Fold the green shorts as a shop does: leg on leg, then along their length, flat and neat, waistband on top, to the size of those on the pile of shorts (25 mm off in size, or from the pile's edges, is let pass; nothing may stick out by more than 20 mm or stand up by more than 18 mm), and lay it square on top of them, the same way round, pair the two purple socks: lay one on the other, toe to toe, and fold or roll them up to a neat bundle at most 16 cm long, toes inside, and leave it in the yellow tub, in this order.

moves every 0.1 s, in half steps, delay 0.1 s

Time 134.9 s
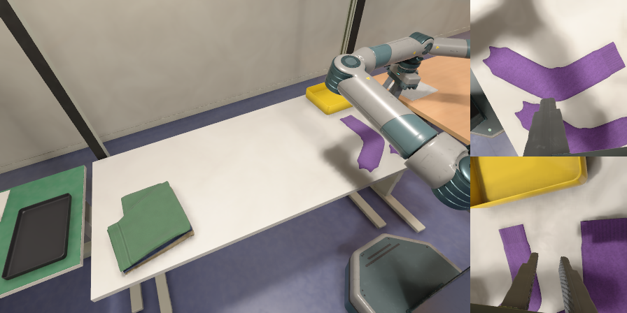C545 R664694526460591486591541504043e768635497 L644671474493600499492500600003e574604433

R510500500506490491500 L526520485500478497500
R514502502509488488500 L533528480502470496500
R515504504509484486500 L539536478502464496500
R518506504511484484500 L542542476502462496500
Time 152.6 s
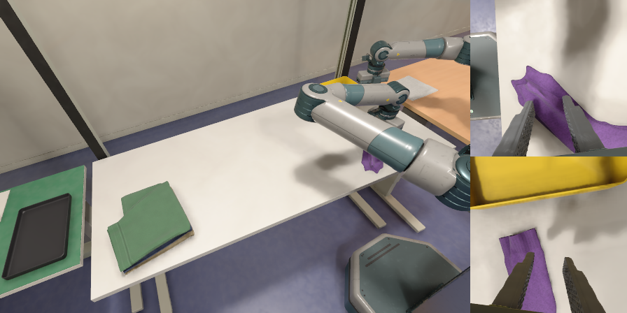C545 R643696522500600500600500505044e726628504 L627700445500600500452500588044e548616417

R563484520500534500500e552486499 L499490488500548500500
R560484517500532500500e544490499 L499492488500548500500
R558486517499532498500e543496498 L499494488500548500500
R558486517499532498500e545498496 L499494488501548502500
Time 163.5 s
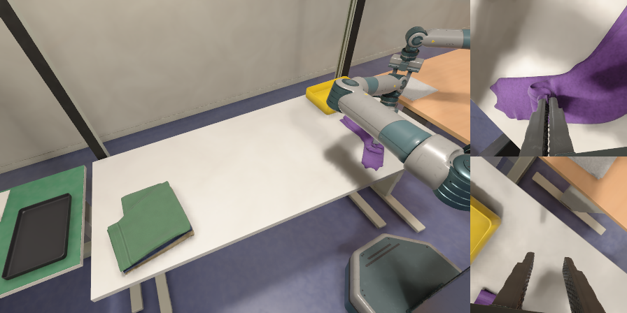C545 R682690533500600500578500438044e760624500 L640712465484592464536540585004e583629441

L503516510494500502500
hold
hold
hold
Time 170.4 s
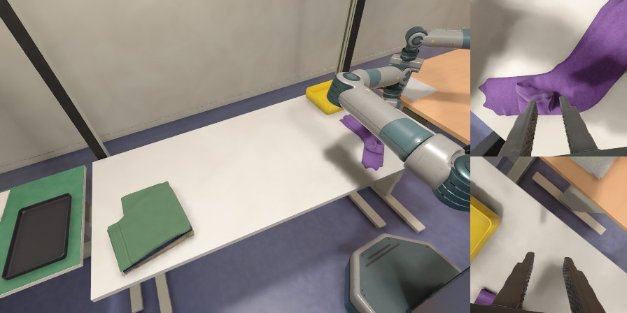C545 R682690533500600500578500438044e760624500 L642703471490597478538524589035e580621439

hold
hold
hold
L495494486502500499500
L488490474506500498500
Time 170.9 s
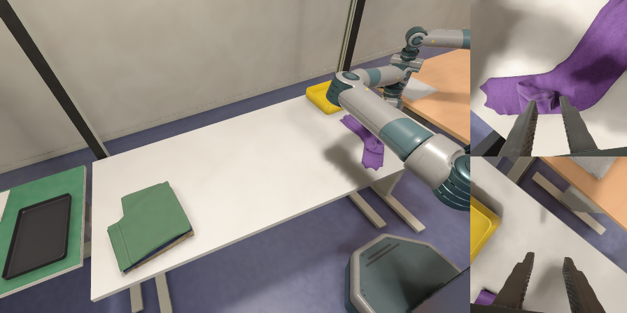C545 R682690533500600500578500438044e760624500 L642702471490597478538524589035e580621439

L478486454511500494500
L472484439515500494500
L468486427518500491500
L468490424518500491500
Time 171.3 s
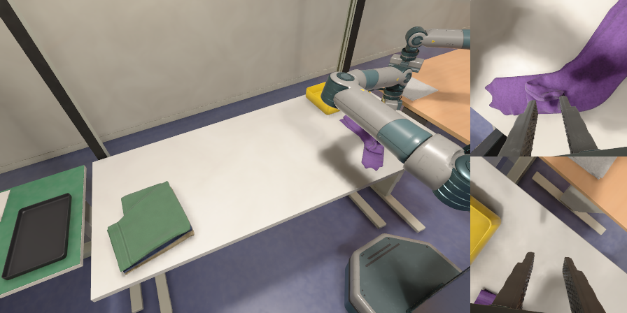C545 R682690533500600500578500438044e760624500 L640701466492598482538519590035e573619435

L468498424517500492500
L470506423515500494500
L471518424512500493500
L469528426512500493500
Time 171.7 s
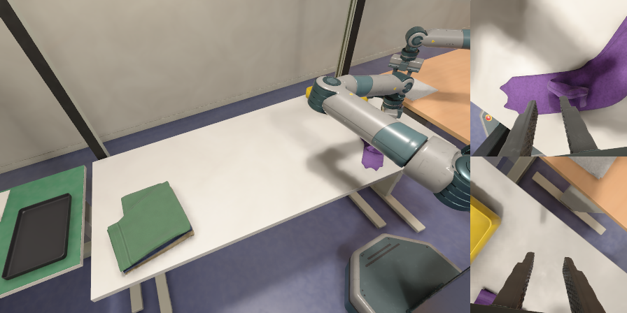C545 R682690533500600500578500438044e760624500 L634700454496600493539508592035e560617427

L475530436511500494500
L480528450e466516471
L489518468
L495508484502500499500
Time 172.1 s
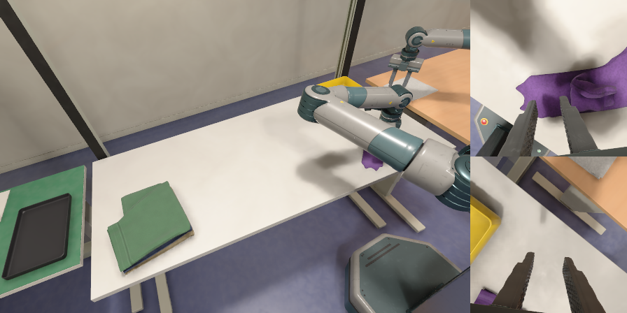C545 R682690533500600500578500438044e760624500 L630705444500600499539501592035e551620420

hold
L499500496
hold
hold
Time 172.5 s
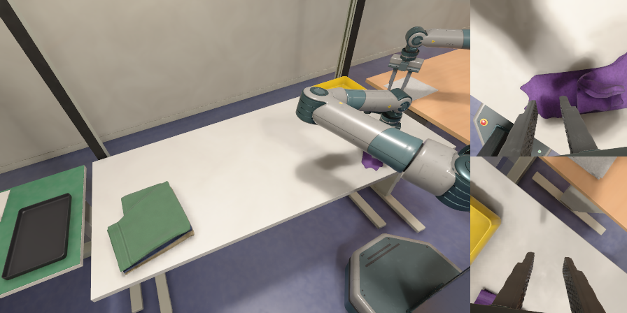C545 R682690533500600500578500438044e760624500 L630706442500600500539500592035e550621419

L498506494
L497512492
L496522488
L494530485
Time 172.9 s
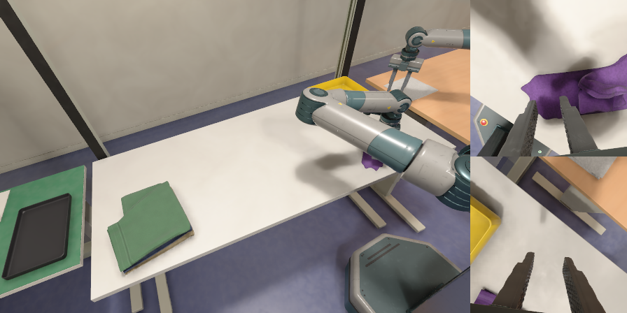C545 R682690533500600500578500438044e760624500 L629708442500600500539500592035e550622419

L494534485
L494536489
L497538492
L498538494
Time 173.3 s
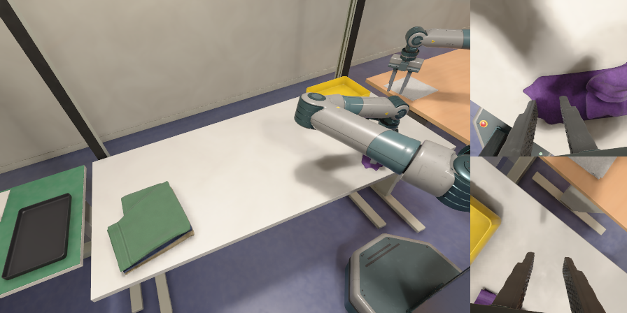C545 R682690533500600500578500438044e760624500 L629713440500600500539500592035e549625418

L499534496
L500526497
L500518497
hold
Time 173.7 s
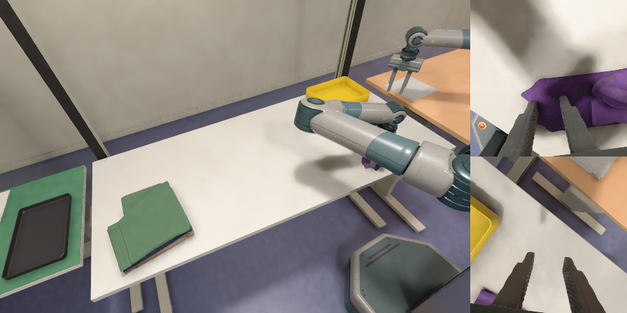C545 R682690533500600500578500438044e760624500 L628718440500600500539500592035e549630419

hold
hold
L501504502500500500492
L502504506
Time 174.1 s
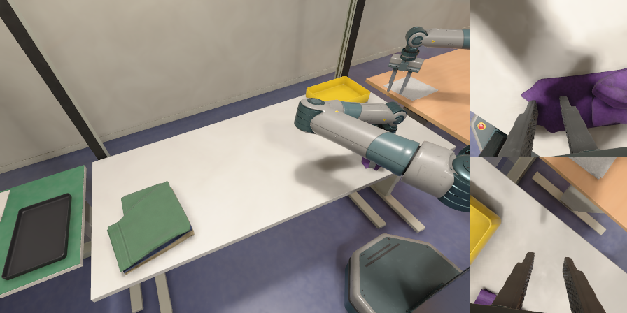C545 R682690533500600500578500438044e760624500 L628718440500600500539500592035e549630419

L504504509
L504504509500500500492
L504504509
L504504509500500500492
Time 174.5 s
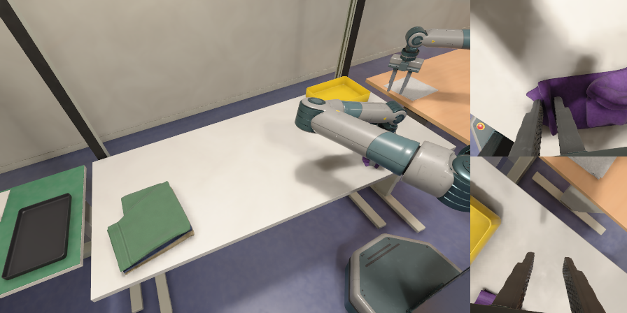C545 R682690533500600500578500438044e760624500 L629718442500600500539500592019e550630419

L503504508
L501504504500500500496
hold
L499504498500500500497
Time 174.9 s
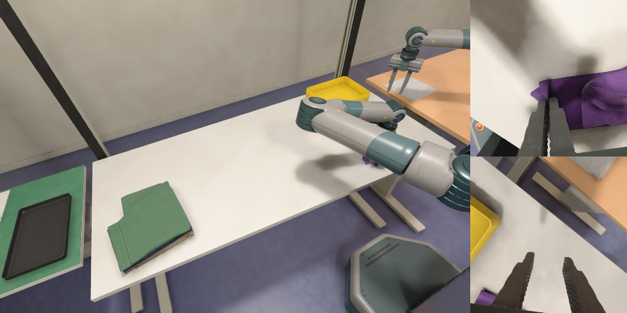C545 R682690533500600500578500438044e760624500 L630718443500600500539500592005e551630420

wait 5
L500502497
L500496497
L500488500497500500500
L501478502496500501500
L502468503494500502500
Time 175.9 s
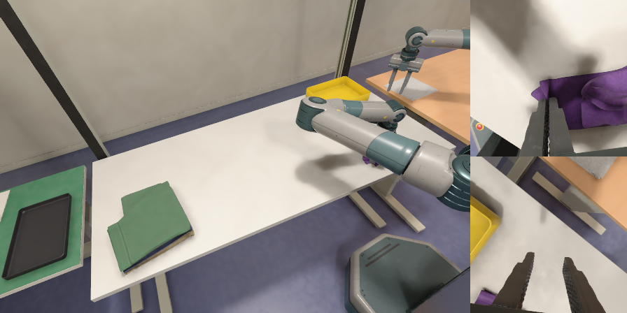C545 R682690533500600500578500438044e760624500 L630718443500600500539500592004e551630420

L505464506492500503500e515466514
L506462511491500504500e520464517
L506462515486500505500e530470523
L510466520485500506500
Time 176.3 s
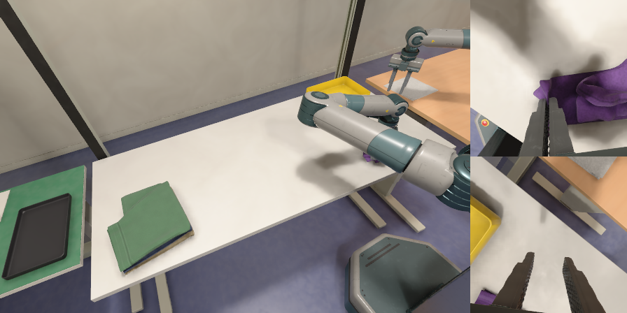C545 R682690533500600500578500438044e760624500 L630712444498600495539505592004e554624423

L511470524485500506500
L513474528483500508500
L512478529483500508500
L513484530482500509500
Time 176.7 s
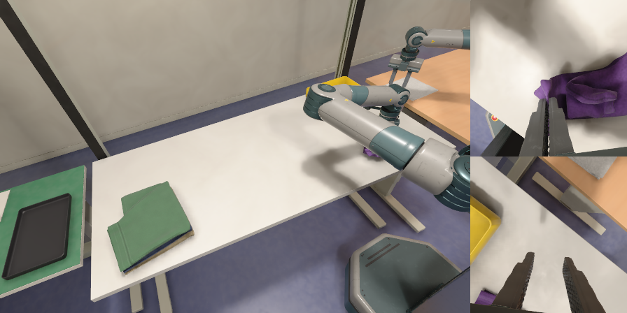C545 R682690533500600500578500438044e760625500 L632708449494599486539515591004e560621428

L513488530482500509500
L514494532482500509500
L514500532483500508500
L514506532483500508500
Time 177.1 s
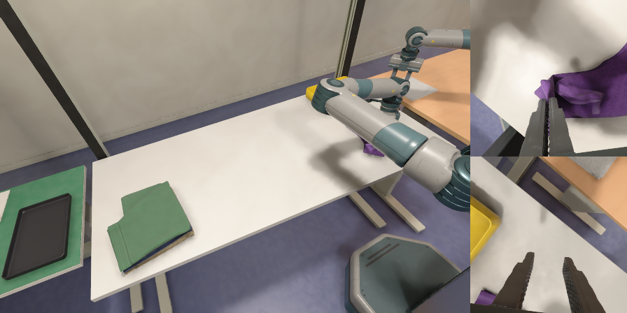C545 R682690533500600500578500438044e760625500 L634706453490597477538525589004e566621432

L513510530483500508500
L512514529485500506500
L512518526486500505500
L510520523489500506500
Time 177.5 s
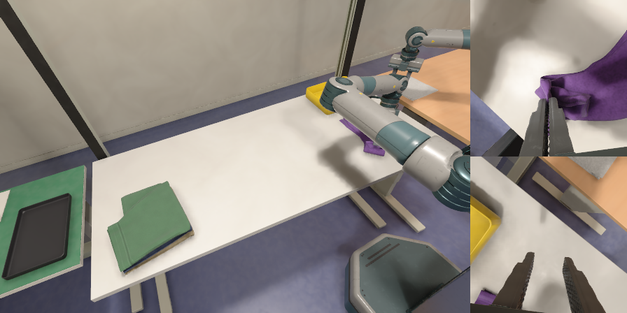C545 R682690533500600500578500438044e760625500 L636708459487594468537535586004e575624437

L508520517491500504500
L506516511494500505500
L502512506495500504500
L502508503
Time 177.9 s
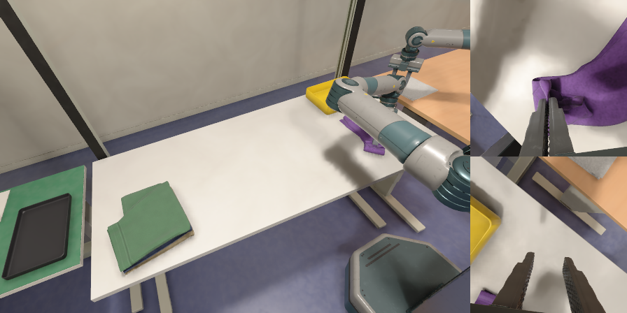C545 R682690533500600500578500438044e760625500 L638711462484591462535541584004e582628440

hold
hold
hold
L499498498500500500529
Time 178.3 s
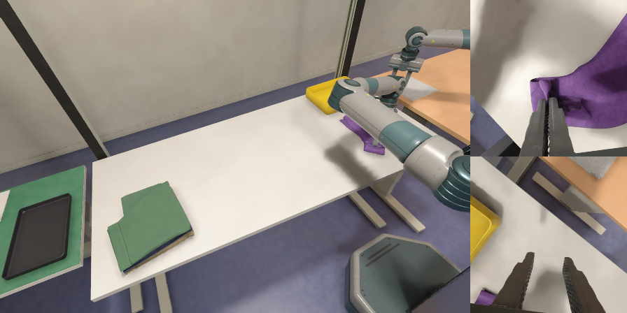C545 R682690533500600500578500438044e760625500 L638712463483591461535542583004e583628441

hold
hold
hold
hold
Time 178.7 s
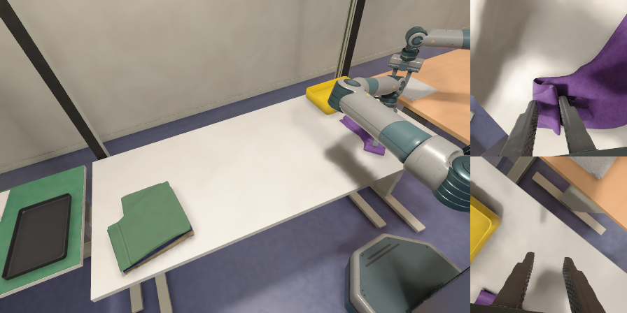C545 R682690533500600500578500438044e760625500 L638712463483591461535542583033e583628441

L502498503502500499500
L506498511505500496500
L512496529511500494500
L517492542517500492500
L521484552523500490500
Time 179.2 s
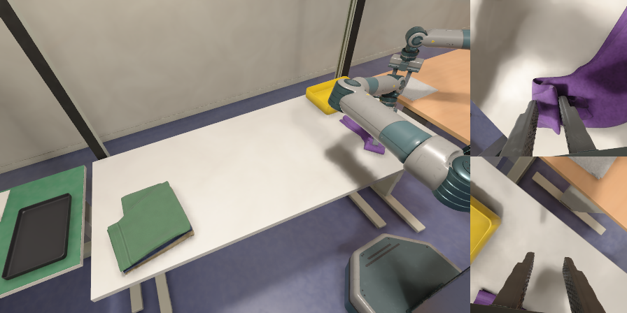C545 R682690533500600500578500438044e760625500 L639712466485592464536539585033e583628441

L522476549527500490500
L516464535530500487500
L509454518530500487500
L496450495530500487500
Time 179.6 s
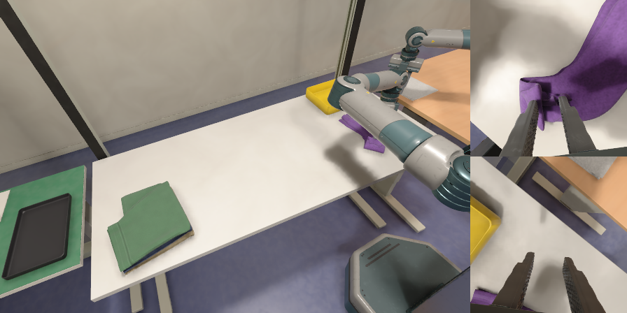C545 R682690533500600500578500438044e760625500 L643708473490597477538525589033e582626440

L489450476529500488500e430454460
L483460460529500488500e424466455
L482474453526500488500e425478454
L482488449524500489500e427490452
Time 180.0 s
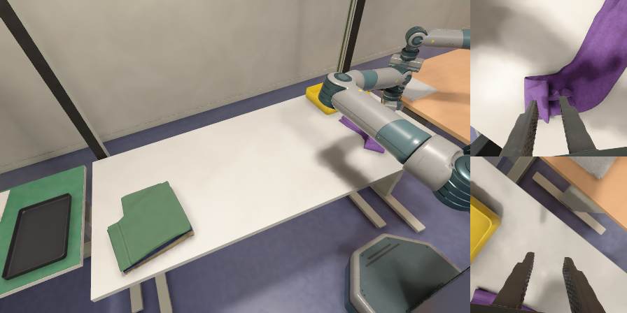C545 R682690533500600500578500438044e760624500 L641701470497600494539507592033e572618435

L480496447522500489500
L479502446520500490500
L479506448518500491500
L482506456515500494500
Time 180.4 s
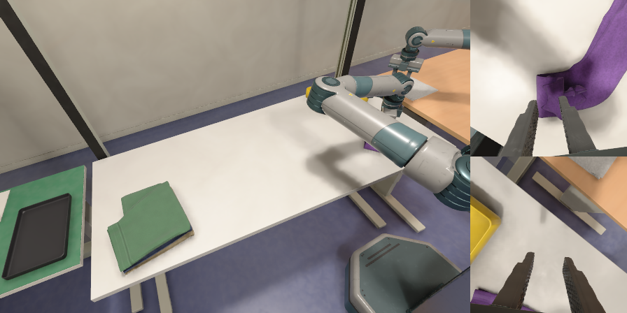C545 R682690533500600500578500438044e760624500 L638701462502600506539493592033e560617427

L486506465511500494500
L493502478
L498502487503500498500
hold
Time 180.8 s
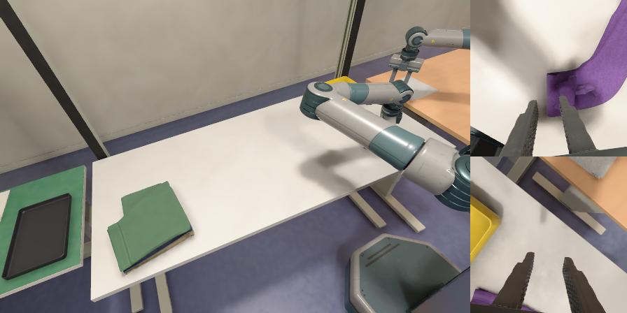C545 R682690533500600500578500438044e760624500 L636702457505599512539487591033e554618422

hold
L499498498
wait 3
L499496498
hold
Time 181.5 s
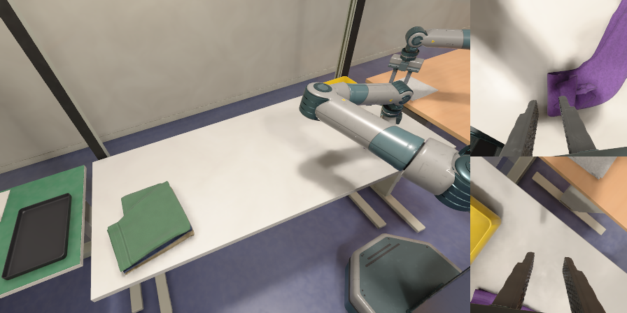C545 R682690533500600500578500438044e760624500 L636702457506599513539486591033e553619422

hold
hold
L504500505498500501540
L508500511497502502540
L518502524492504503540
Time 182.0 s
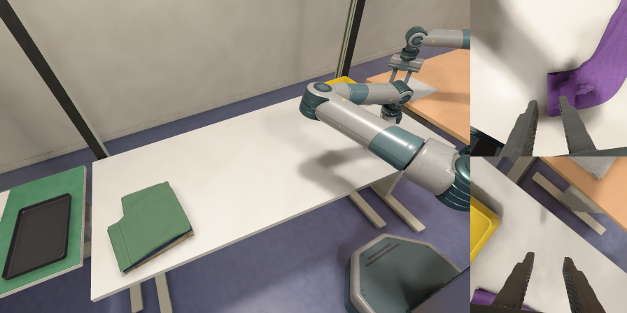C545 R682690533500600500578500438044e760624500 L636701457506599513539486591037e553618422

L524502532491506504520
L528504541489506506500
L530508543488506507500
L528510541486506508500
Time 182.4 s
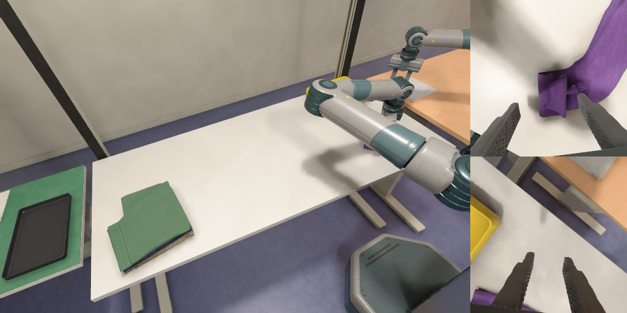C545 R682690533500600500578500438044e760624500 L639702462504600508541492591088e559619426

L526514535486508508500
L520516530486508508500
L518518524488508507500
L512520519488508507500
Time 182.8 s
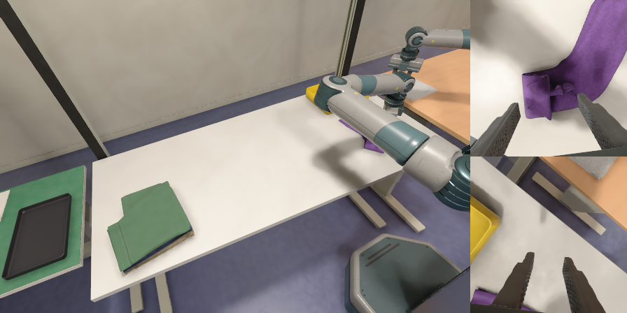C545 R682690533500600500578500438044e760624500 L644704469499600499545501589088e569620433

L510522510486506505500
L505528506488504507500
L502534503489502506500
L500540500494502505500
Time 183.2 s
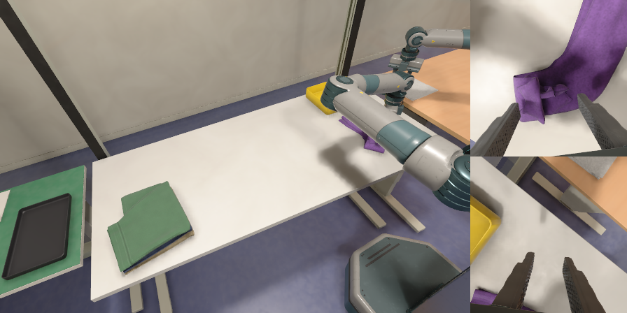C545 R682690533500600500578500438044e760624500 L645708471496600492548509587088e575623437

L499540498495502504500e517526510
L499534496e512516506
Re496498501 L500524497e509512506
L500512497500500500500
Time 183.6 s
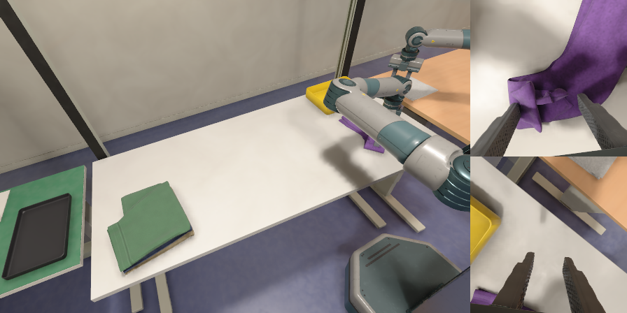C545 R682690533500600500578500438044e760624500 L645715472493599488549514586088e578627439

L499504498
hold
hold
hold
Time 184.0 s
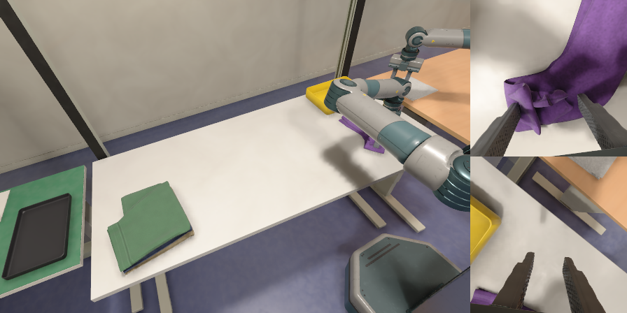C545 R682690533500600500578500438044e760624500 L646716472493599488549514586088e579627439

L502502503498500501494
L505502506497500502500
L508502511494500502494
L508502511494500502500
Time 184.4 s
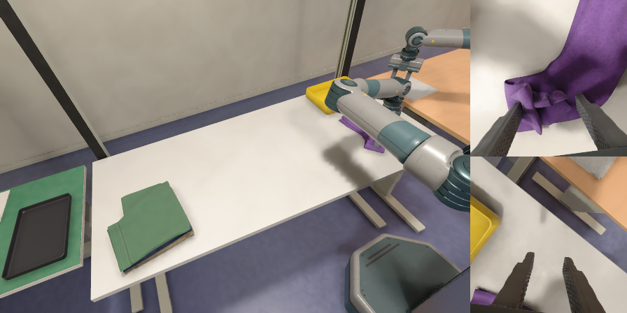C545 R682690533500600500578500438044e760624500 L646716473493599487549515586076e579627439

L506502508497500502494
L502502503497500502500
L500502500498500501495
hold
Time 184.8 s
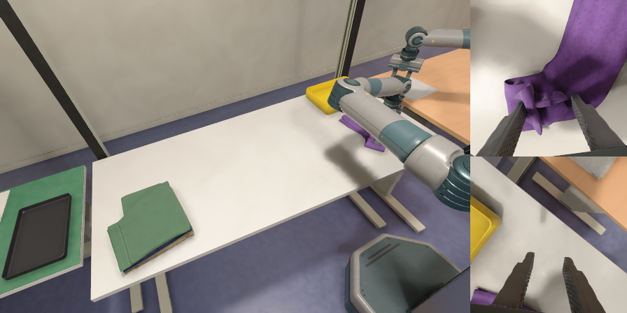C545 R682690533500600500578500438044e760624500 L647716474492599485549517586064e582628440

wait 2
L498490497502498499500
L499480498
L499470498504500499500
L500464497506500498500
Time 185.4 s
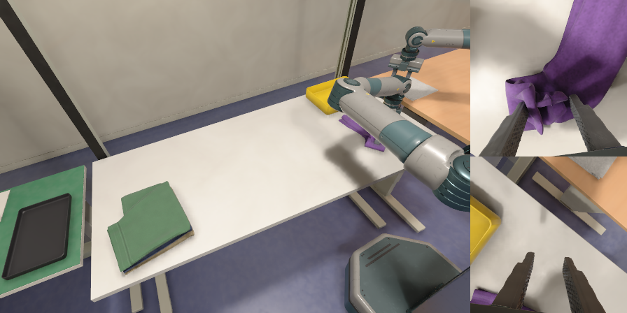C545 R682690533500600500578500438044e760624500 L647715474492599486548516586065e582627440

L499460496
L500462497505500496500
L500472497503500498500
hold
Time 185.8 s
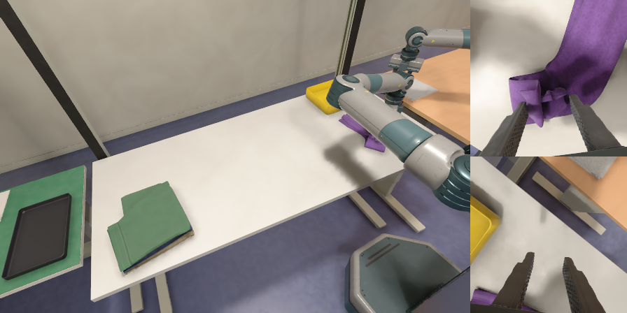C545 R682690533500600500578500438044e760624500 L647709474493599489549513586065e580623439

hold
hold
hold
L494498492505500496460
L492498486509500496460
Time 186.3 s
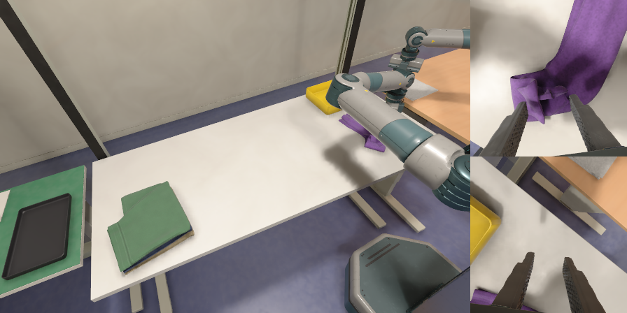C545 R682690533500600500578500438044e760624500 L647708474494599489549512586065e579623439

L486498478514500492461
L484496472517500490500
L482496469520500487500
L480494467523500488500
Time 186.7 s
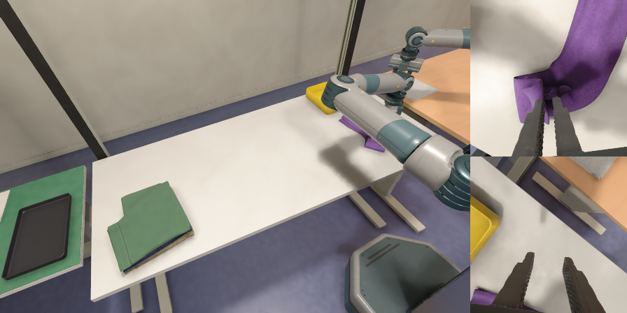C545 R682690533500600500578500438044e760624500 L645708471498600497549504587014e571622435

L481494464523500488500
L482494466523500488500
L484496469519500488500
L486496475516500491500
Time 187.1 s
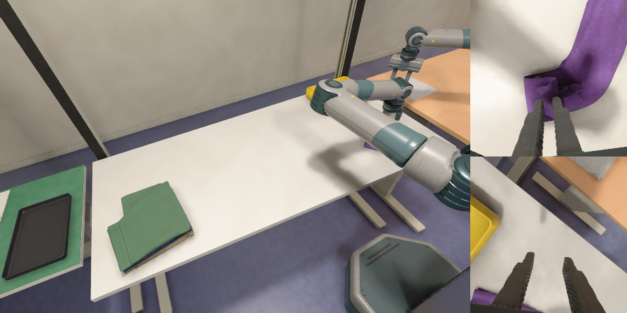C545 R682690533500600500578500438044e760624500 L642707467505599510549489587014e561622428

L490498483510500493500
hold
L498498494
hold
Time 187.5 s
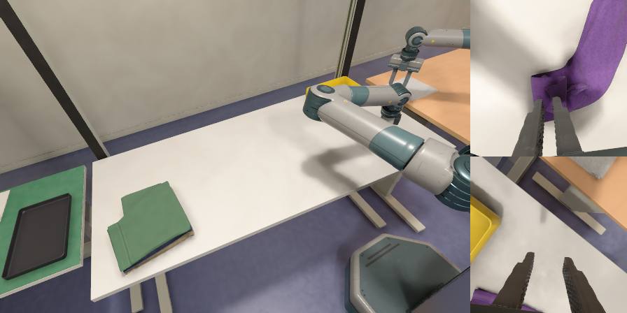C545 R682690533500600500578500438044e760624500 L641707464509598515548482586014e557623425

L500498497
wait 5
L500506497
L500514497498500501500
L500524500
